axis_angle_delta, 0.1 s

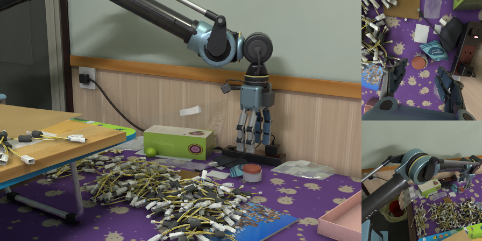R 1128 412 106, 0 0 -100, -1 100 0, 81. Camera 1682 -720 483, -56 79 -25, 82 57 0

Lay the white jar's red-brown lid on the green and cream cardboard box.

position: 0.2 -0.8 -2.5; rotation: -0.79 0.01 -0.61 0.1; gripper: 7.1
